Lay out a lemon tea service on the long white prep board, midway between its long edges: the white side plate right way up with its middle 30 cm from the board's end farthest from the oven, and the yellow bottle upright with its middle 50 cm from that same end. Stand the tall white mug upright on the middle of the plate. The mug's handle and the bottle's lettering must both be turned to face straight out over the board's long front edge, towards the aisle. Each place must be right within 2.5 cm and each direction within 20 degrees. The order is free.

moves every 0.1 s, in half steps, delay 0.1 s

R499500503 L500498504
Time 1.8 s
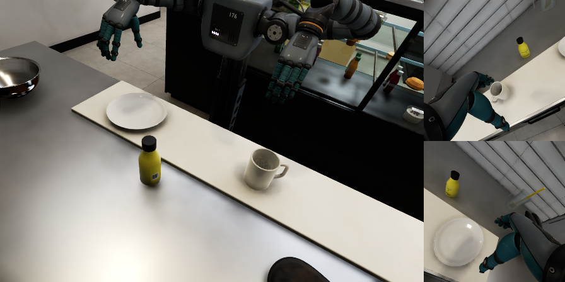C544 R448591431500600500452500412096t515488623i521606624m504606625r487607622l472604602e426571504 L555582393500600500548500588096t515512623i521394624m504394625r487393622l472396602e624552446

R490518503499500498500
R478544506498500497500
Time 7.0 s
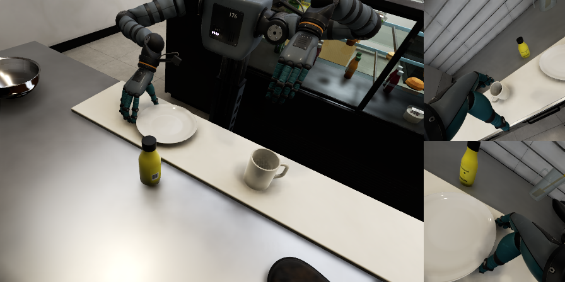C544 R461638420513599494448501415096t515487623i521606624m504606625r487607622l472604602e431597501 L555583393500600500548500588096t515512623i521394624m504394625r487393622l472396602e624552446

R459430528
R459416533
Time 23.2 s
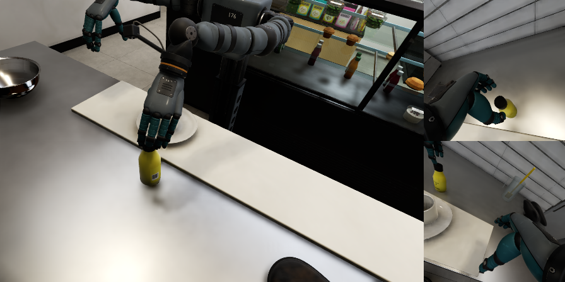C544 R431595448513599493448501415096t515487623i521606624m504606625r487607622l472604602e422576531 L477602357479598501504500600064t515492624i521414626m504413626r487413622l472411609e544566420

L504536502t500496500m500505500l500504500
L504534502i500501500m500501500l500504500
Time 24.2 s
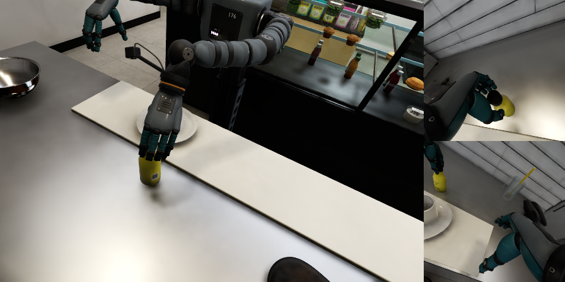C544 R431595448513599493448501415096t515487623i521606624m504606625r487607622l472604602e422576531 L477613357479598501504500600054t515487624i521419625m504419625r488418622l473416609e545571419

hold
L504498502
L505496501
hold
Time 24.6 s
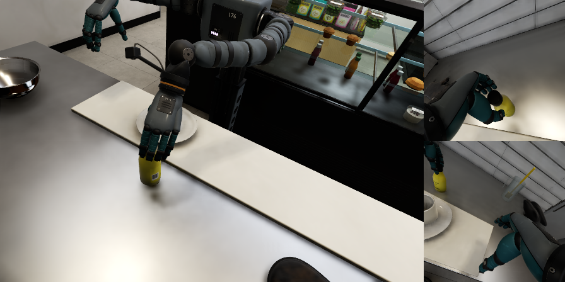C544 R431595448513599493448501415096t515487623i521606624m504606625r487607622l472604602e422576531 L477612357479598501504500600054t515487624i521419625m504419625r488418622l473416609e545571419

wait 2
Lt500494500i500506500m500506500r500506500l500505500
Lt500488500i500511500m500511500r500511500l500510500
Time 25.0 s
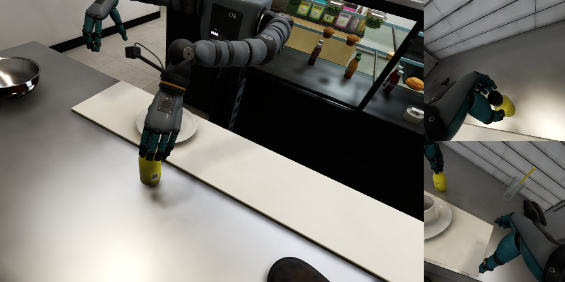C544 R431595448513599493448501415096t515487623i521606624m504606625r487607622l472604602e422576531 L477612357479598501504500600054t515487624i521419625m504419625r488418622l473416609e545571419

Lt500488500i500512500m500512500r500512500l500511500
Lt500489500i500511500m500512500r500512500l500511500
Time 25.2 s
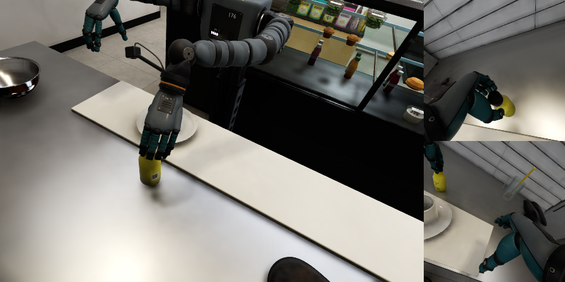C544 R431595448513599493448501415096t515487623i521606624m504606625r487607622l472604602e422576531 L477612357479598501504500600038t515480624i521427625m504427625r487426622l473424609e545571419

Lt500498500i500501500m500501500r500506500l500506500
Lt501487496i500505498m500501498
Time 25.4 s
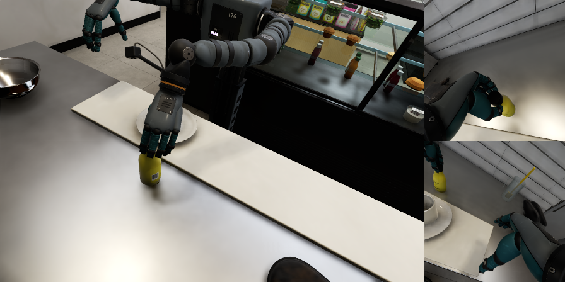C544 R431595448513599493448501415096t515487623i521606624m504606625r487607622l472604602e422576531 L477612357479598501504500600031t515477625i521431626m504431626r487431622l472429609e545571419

Lt502475491i499511496m500504497
Lt503471489i499514495m500507497
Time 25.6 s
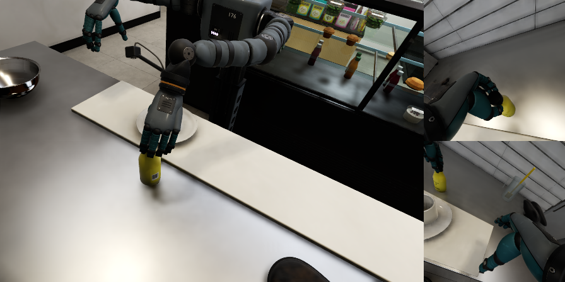C544 R431595448513599493448501415096t515487623i521606624m504606625r487607622l472604602e422576531 L477612357479598501504500600031t515476625i521431625m504430625r488434622l472431609e545571419

Lt503472490i499518495m501511497
Lr500502500l500502500
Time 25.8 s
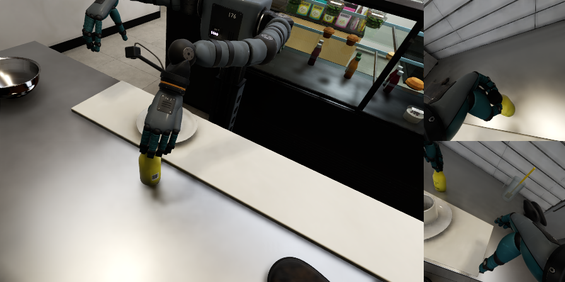C544 R431595448513599493448501415096t515487623i521606624m504606625r487607622l472604602e422576531 L477612357479598501504500600028t515472623i521430625m503429625r488434622l472431609e545571419

Lt502474491
Lt502473490
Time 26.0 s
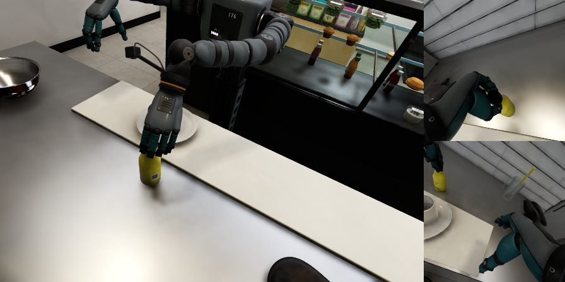C544 R431595448513599493448501415096t515487623i521606624m504606625r487607622l472604602e422576531 L477612357479598501504500600028t515473623i521431625m504430625r488434622l472432609e545571419

hold
L505484504t502474491
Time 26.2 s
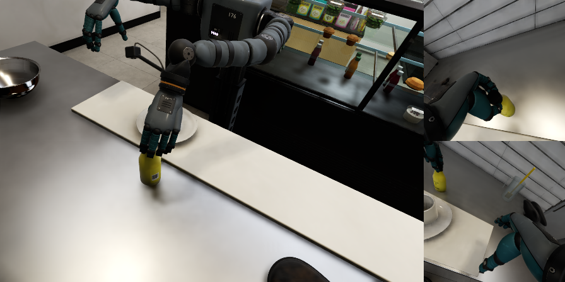C544 R431595448513599493448501415096t515487623i521606624m504606625r487607622l472604602e422576531 L477612357479598501504500600028t515473624i521431625m504430625r488435622l472433609e545571419

L505458504
L519442512498498501500
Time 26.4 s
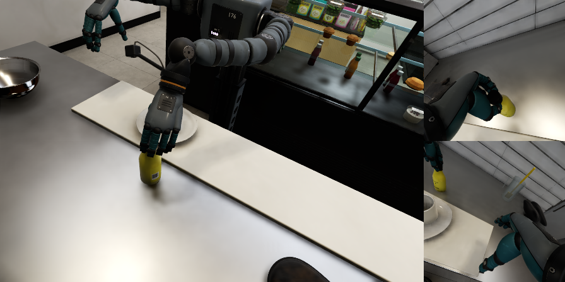C544 R431595447513599493448501415096t515487623i521606624m504606625r487607622l472604602e422576531 L477610357480598501504499600028t515473624i521431625m504430625r488436622l472433609e545570419

L545448527498492501500t503472490e550472483
L569462536500486500500e574472480
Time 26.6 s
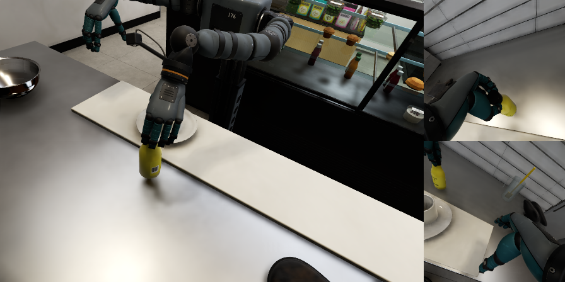C544 R431595448513599493448501415096t515487623i521606624m504606625r487607622l472604602e422576531 L479604359479598500503500600028t515473624i521431625m504430625r488436622l472433609e547568419

L583480544500482500500t503474490
L592492551501480502500
